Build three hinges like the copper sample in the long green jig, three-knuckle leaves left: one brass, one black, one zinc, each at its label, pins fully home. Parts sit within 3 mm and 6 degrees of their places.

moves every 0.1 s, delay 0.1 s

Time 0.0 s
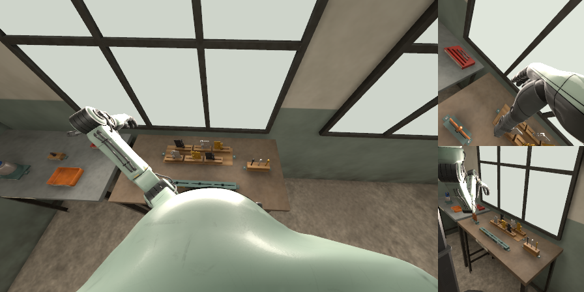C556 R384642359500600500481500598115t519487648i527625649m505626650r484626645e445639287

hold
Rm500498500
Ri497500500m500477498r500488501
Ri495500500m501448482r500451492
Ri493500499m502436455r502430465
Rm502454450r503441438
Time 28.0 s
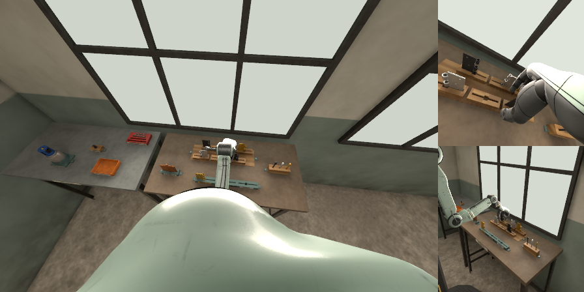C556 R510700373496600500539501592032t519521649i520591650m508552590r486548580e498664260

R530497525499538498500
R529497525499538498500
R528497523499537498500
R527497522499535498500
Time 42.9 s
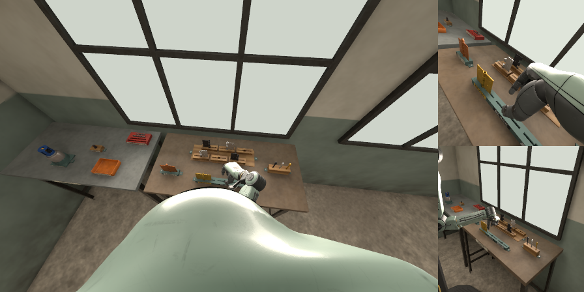C556 R510705332471596497470494595019t520529649i520582650m508553589r487549579e492665236

R564494514499517494500t500502499i501496499
R565495515499518494500t500505499i501493498m500500498r500500498
R565495515499518493500t500501500i500499500m499500500r500500501
R565494515499518493500i500502501m500500501r500500501
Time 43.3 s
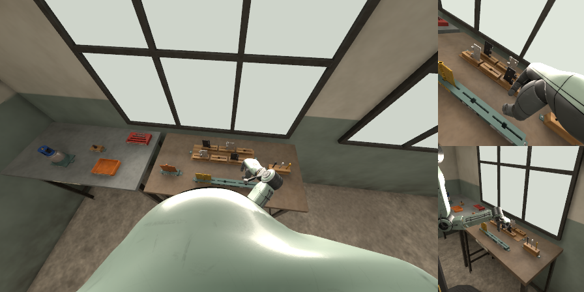C556 R538702339478597502495497600011t520534648i521576649m508553588r487549578e498665245

R565494514500518493500
R565494515500518493500
R565494515499518493500
R565494515499518493500
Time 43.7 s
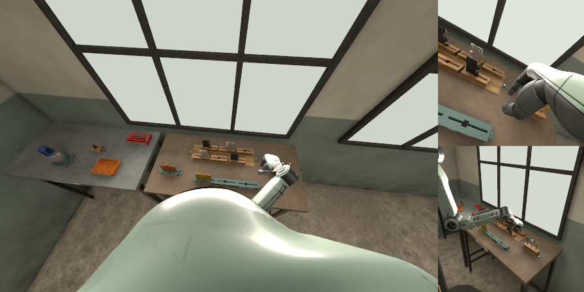C556 R567700345487599506522497597013t520533648i521579650m508552590r486549580e508664254

R565495515500518493500
R565495515500518493500
R562494515499517493500
R553495513499515493500
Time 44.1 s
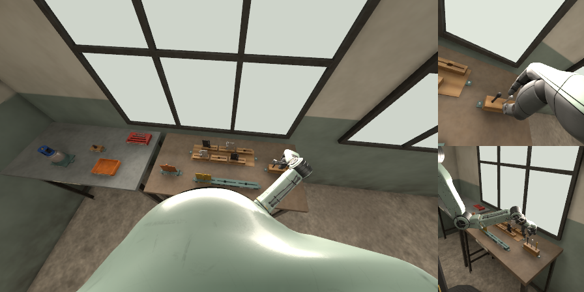C556 R596698352497600507547495588013t520533648i521579650m508553590r486549580e521660264

R541498511500512494500
R525504507500507496500
R512510503500503498500
R503509501
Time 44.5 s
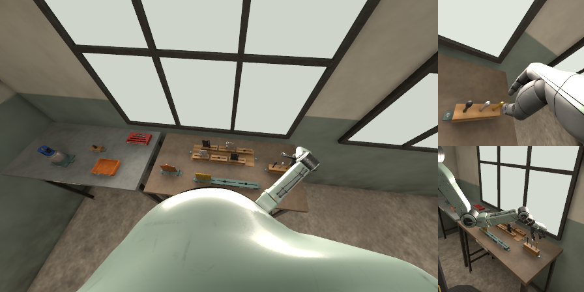C556 R612698355504600506559493580013t520533648i521579650m508553590r486549580e530655271

R500503501501501499500
hold
R500500500500500499500
R500500500
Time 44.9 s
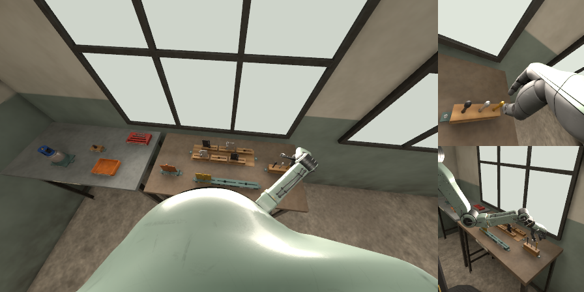C556 R613699356505600507560492580013t520533648i521579650m508553590r486549580e530655271

hold
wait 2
R499508500
R499517501
R499520501
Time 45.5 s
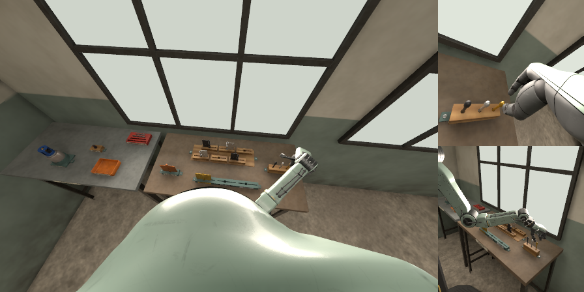C556 R613701356505600506560492580013t520533648i521579650m508553590r486549580e530655271

R500516500
R500509500
hold
hold
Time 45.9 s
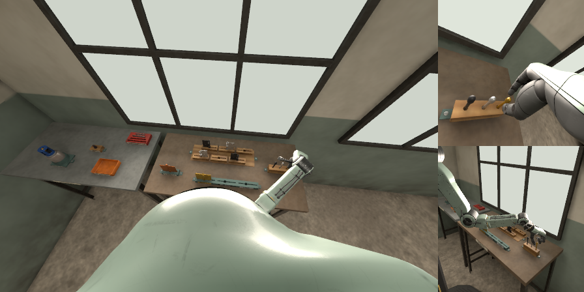C556 R613708356505600506560492580013t520533648i521579650m508553590r486549580e529655270

Rt500501500i500497499
Rt500505500i500494500
hold
Rt500504500i500495500
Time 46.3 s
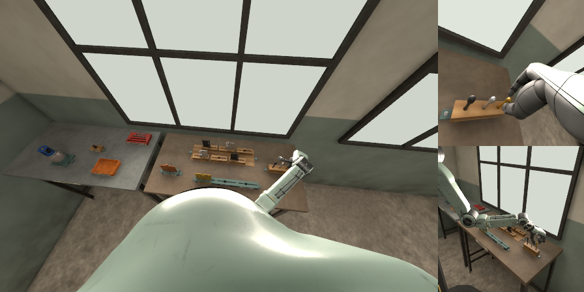C556 R613708356505600506560492580009t520536649i521575650m508553590r486549580e529655270

Rt500504500i501494500
Ri501494500
Rt500504500i501494500
Rt500501500i500497499
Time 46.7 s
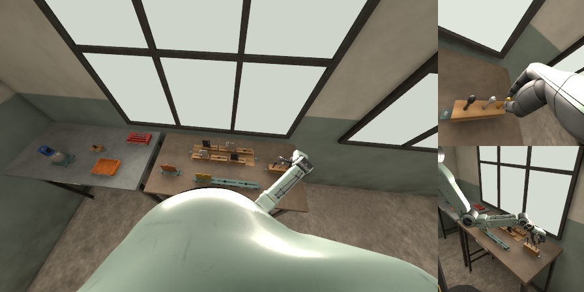C556 R613708356505600506560492580002t520539649i522569651m508553590r486549580e529655271

Rt500505499i501495498m500500498r500500498
Rt500508497i501493497m500499496r500500496
hold
Rt501509498i501492498m500500496r500500496
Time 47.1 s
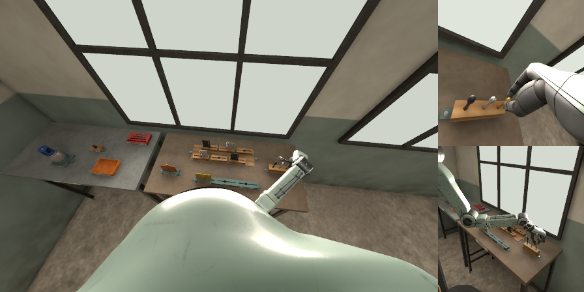C556 R613708356505600506560492580001t519540648i522568650m508552587r487549577e529655271

Rm500500496r500500497
Rm500500496r500500497
Rm500500496r500501497
R500499500
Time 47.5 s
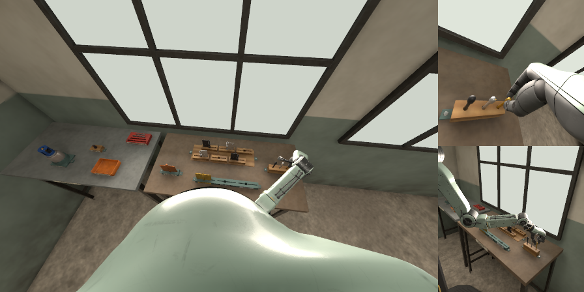C556 R613708356505600506560492580001t519541649i522568651m508552582r487549573e529655271

R500490500m500500496r500501497
R499478500
R498465500t502508498m500500497r500501497
R496456499
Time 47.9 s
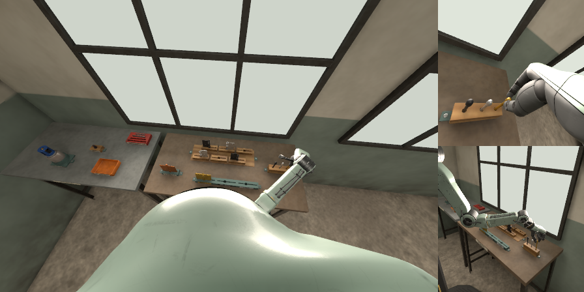C556 R612701356505600506560492580001t519541649i522568651m508552578r486550570e529655270

R490451499m500501498r500501498
R482451499
R473462498
R464476496
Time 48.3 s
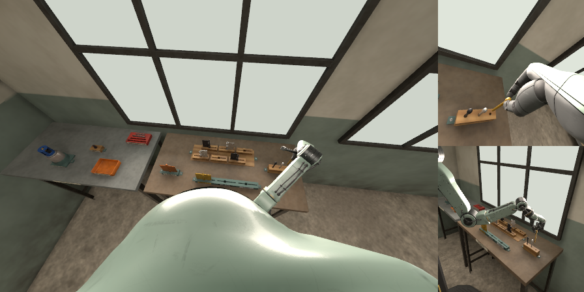C556 R607680356506600507560491580001t520540649i522568651m508553576r486551568e529655271

R452488495
R442496495
R437500494
R436501494
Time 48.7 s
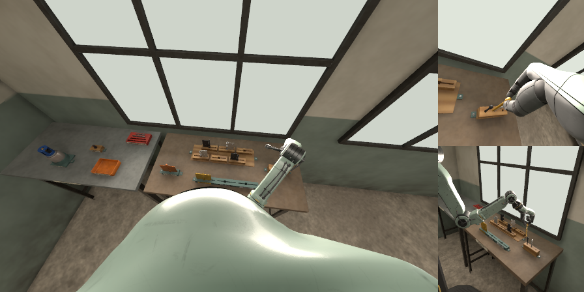C556 R584676353506600507560491580001t520540649i522568651m508553576r486551568e518660266

R435502494
R436502494
R436501494
R436501494
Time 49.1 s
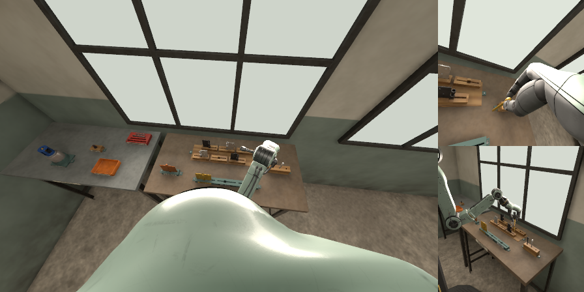C556 R556676351506600507560491580001t520540649i522568651m508553576r486551568e504664256

R438501494
R440501494
R443502495
R445502495
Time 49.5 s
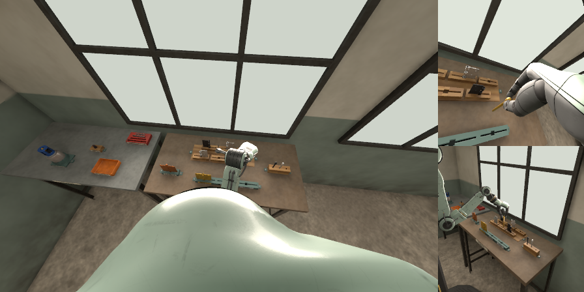C556 R529676348506600507560491580001t520540649i522568651m508553576r486551568e497665245

R447501495
R448501495
R448501496
R448501496
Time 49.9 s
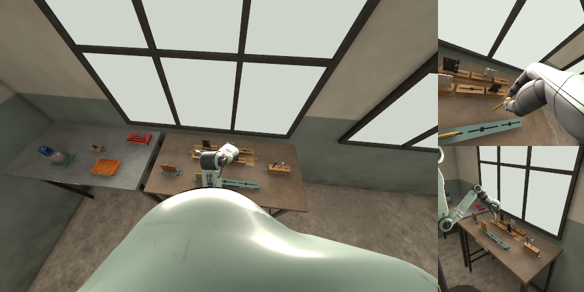C556 R506677346506600507560491579001t520540649i522568651m508553576r486551568e496665241

R447501496
R448501496
R453501496
R463502497
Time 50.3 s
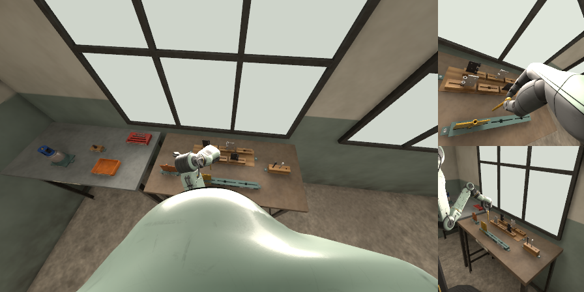C556 R483677344506600507560491579001t520540649i522568651m508553576r486551568e496665244

R477505498
R489505499
hold
R500500500
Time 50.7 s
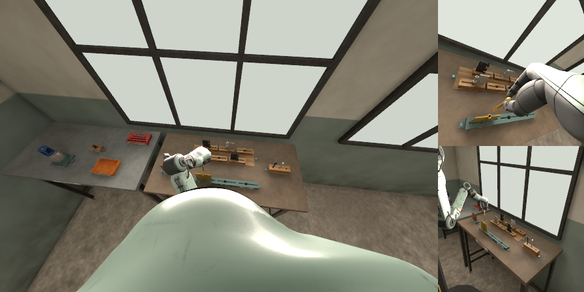C556 R475678343506600507560491580001t520540649i522568651m508553576r486551568e494665246

R500500500
hold
hold
hold
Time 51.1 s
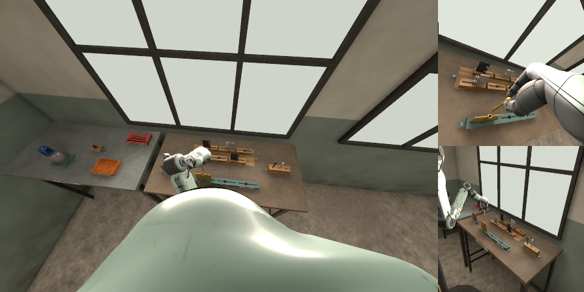C556 R475679343505600506560492580001t520540649i522568651m508553576r486551568e494665246

hold
hold
R498506495
R496511491
R498512492
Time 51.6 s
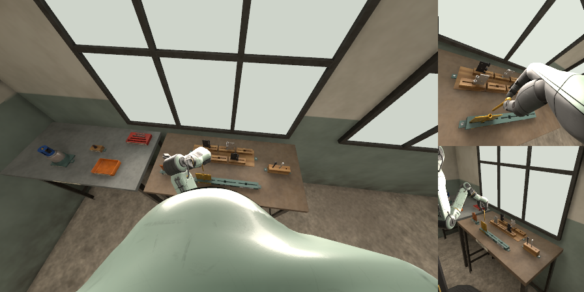C556 R474680342505600506560492580001t520540649i522568651m508553576r486551568e495665245

R499510497
hold
R500502500
hold
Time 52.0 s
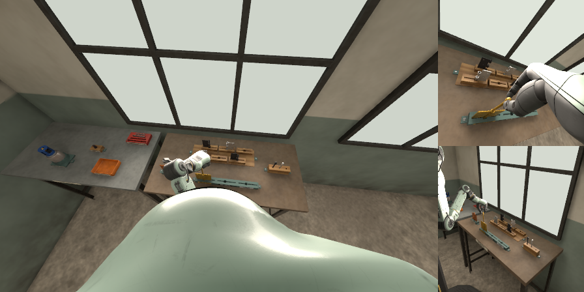C556 R473684340505600507560492580001t520540649i522568651m508553576r486551568e496665243

hold
R500506499
R500515499
R500522500
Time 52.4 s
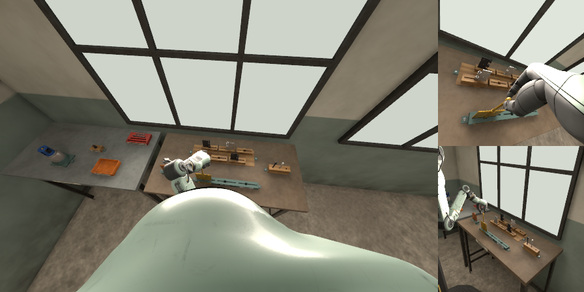C556 R474685340505600506560492580001t520540649i522568651m508553576r486551568e497665242

R500527500
R501530499
R500530499
R500525500
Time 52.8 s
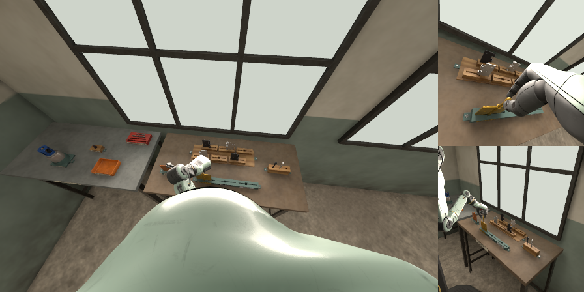C556 R474697340505600506560492580001t520540649i522568651m508553576r486551568e499665238

R500519500
R500514500
R500510500
R500505500
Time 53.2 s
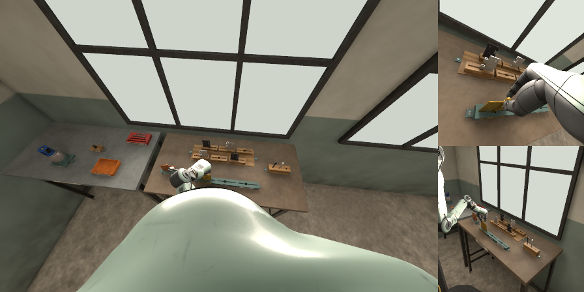C556 R474706340505600506560492580001t520540649i522568651m508553576r486551568e500665236

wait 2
R500502500
Rt501506498i501494498m500501500
Rt500502499i500498499m500501500
R500501500t500499500i500501500m500499500
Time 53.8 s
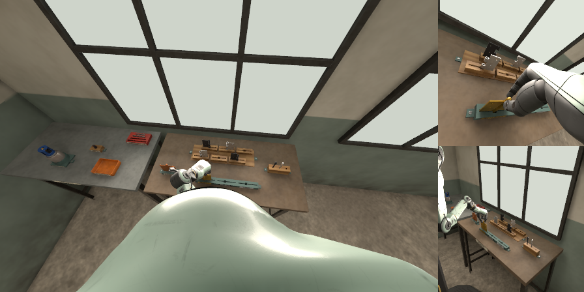C556 R474707340505600507560492580001t520540649i522568651m508554576r486551568e500665236

Rm500499500
Rt500499500i500501500
Rt500499500i500501500
Rt500497500i499503500
Rt500494500i499508500m500500502r500499503
R500495500t500495500m500500505r500498507
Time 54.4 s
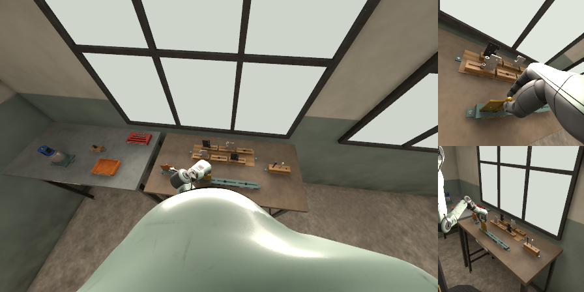C556 R474707340505600506560492580006t519537649i521572651m508553576r486551568e500665236

R500487500t500498500m500497507r500497508
R500481502500497500500t500501500i500501500m500499508r500498508
R500481507499492500500t500498500i499503499m499501505
R500487515499486499500t500494500i499506499m499502504r500500503
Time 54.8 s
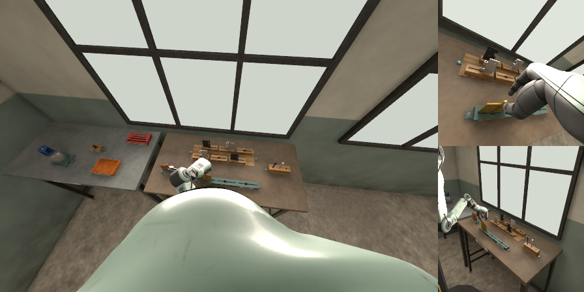C556 R474701340505600507557492582011t519534649i521578651m508551585r487548577e500665237

R501494523499478498500t500490500i499509500m500500503
R501498528499473498500t500489500i499510500m500500503r500500501
R501499530499472498500t500489500i499511500
R500499529499473498500t500489500i500511500
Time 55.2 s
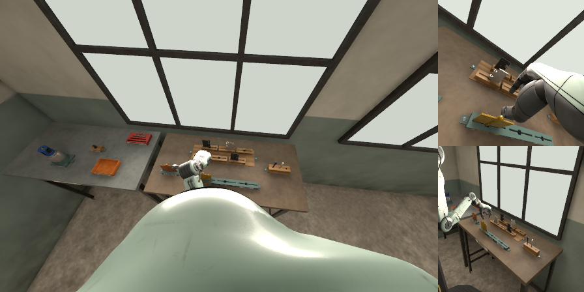C556 R474699351505600506525493596028t519523649i520588650m508552589r487548579e498665239

R500500528499473498500t500492500i500509500m500500501
R501500529500473498500i500505500
R501500529500473498500
R501499529500473498500
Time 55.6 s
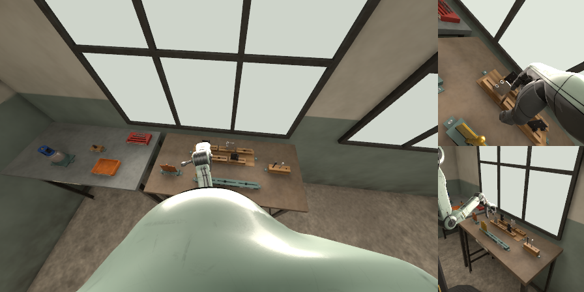C556 R474699364507600506484495599042t519514649i519598650m508552590r487548579e495665248

R501499529500473498500
R501500529500472498500
R501500530501471498500
R501500531502470498500
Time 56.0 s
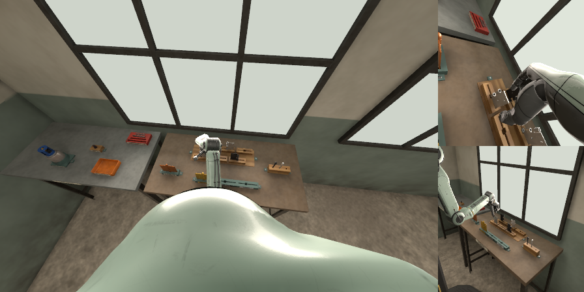C556 R474698377507599509444497582042t519514649i519599650m508552590r487548579e495663264

R501499531502470498500
R501499531501471498500
R501499530501472498500
R501500528501474498500
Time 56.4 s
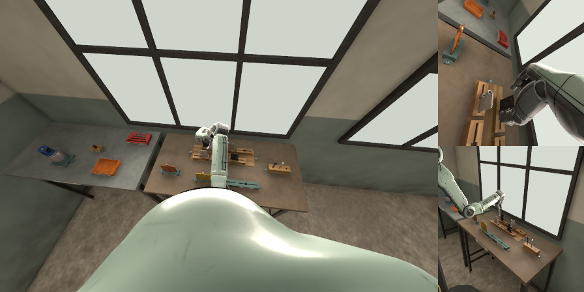C556 R474698391505599514413498549042t519514649i519599650m508552590r487548579e497656285

R501500525501476498500
R501501521501479498500
R501506514501485499500
R500510507501492500500
